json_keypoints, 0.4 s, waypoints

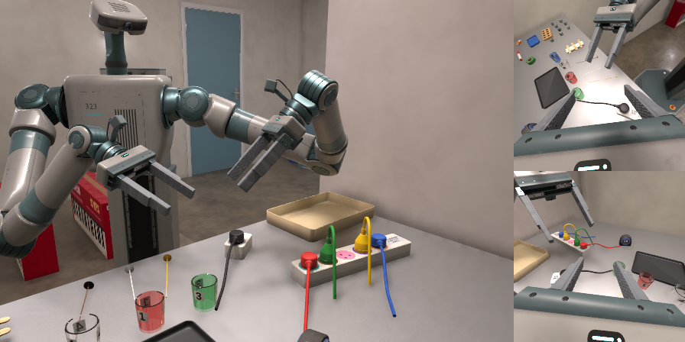R 501 263 175, 36 83 -42, 88 -46 -14, 73. L 473 394 214, 22 -66 -72, -97 -23 -9, 116. Camera 1252 424 438, -97 1 -26, 1 100 0
{"right": {"points": [457.8, 162.9, 225.8, 460.6, 283.8, 181.7, 542.3, 241.4, 168.6]}, "left": {"points": [446.8, 473.1, 299.8, 407.3, 378.3, 207.7, 539.2, 409.3, 219.8]}}

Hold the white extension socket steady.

{"right": {"points": [380.5, 235.8, 190.7, 404.2, 346.6, 132.0, 474.1, 295.1, 127.4]}, "left": {"points": [440.3, 483.7, 215.4, 370.4, 413.4, 120.9, 502.0, 402.8, 123.7]}}
